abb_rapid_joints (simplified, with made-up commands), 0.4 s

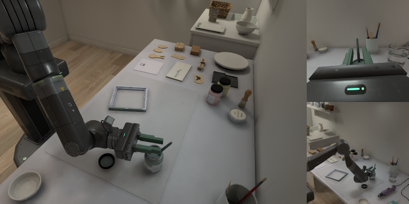R joints 27 75 67 138 65 24, 789 -171 125, 98 18 7, 18 -98 0, 26. Torso joints 475. Camera 874 -482 590, -25 70 -67, 92 38 5
MoveAbsJ [27.4,75.0,67.3,137.6,64.5,24.4], v10, fine, tool0;
g_MoveTo 25.7;
Set_torso [474.9];

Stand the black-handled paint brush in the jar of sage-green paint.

MoveAbsJ [28.6,74.1,70.5,137.0,66.6,23.4], v50, fine, tool0;
g_MoveTo 65.7;
